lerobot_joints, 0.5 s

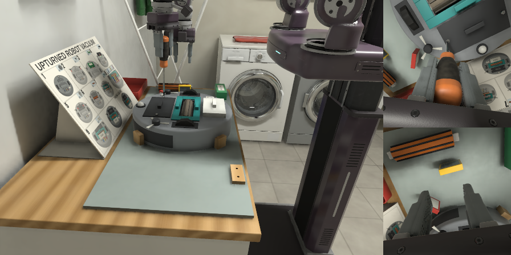R joints 4 24 38 85 0 33 -93, 459 -214 172, 0 0 -100, -100 1 0, 46. L joints -22 36 21 70 0 53 -17, 508 4 244, 0 0 -100, 63 78 0, 30. Torso joints 792. Base. Camera 386 914 436, 2 -89 -46, -100 -4 3
{"right_j1.pos": 3.6, "right_j2.pos": 24.0, "right_j3.pos": 38.1, "right_j4.pos": 84.8, "right_j5.pos": 0.0, "right_j6.pos": 33.2, "right_j7.pos": -92.7, "right_grip.pos": 49, "left_j1.pos": -22.4, "left_j2.pos": 35.9, "left_j3.pos": 20.5, "left_j4.pos": 70.4, "left_j5.pos": -0.1, "left_j6.pos": 53.1, "left_j7.pos": -16.7, "left_grip.pos": 32, "t1.pos": 792.2, "forward.pos": 0.0, "left.pos": 0.0, "turn_left.pos": 0.0}

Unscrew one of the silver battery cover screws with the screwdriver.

{"right_j1.pos": 3.6, "right_j2.pos": 24.0, "right_j3.pos": 38.1, "right_j4.pos": 84.8, "right_j5.pos": 0.0, "right_j6.pos": 33.2, "right_j7.pos": -92.8, "right_grip.pos": 49, "left_j1.pos": -22.1, "left_j2.pos": 35.7, "left_j3.pos": 20.6, "left_j4.pos": 70.5, "left_j5.pos": -0.1, "left_j6.pos": 53.0, "left_j7.pos": -84.3, "left_grip.pos": 22, "t1.pos": 792.2, "forward.pos": 0.0, "left.pos": 0.0, "turn_left.pos": 0.0}
